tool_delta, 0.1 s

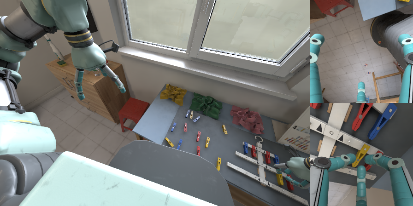R 644 620 60, 14 99 -7, 87 -16 -48, 19, tips 0 -21 144, 14 8 143, -13 8 143. L -200 260 309, 0 100 0, 96 0 -28, 142, tips 0 82 147, 71 -41 147, -71 -41 147. Base. Camera 680, 0 76 65, 100 0 0

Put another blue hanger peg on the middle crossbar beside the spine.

R484428485503499500517t500494503i509505503m491505503 L499498500 B500500500
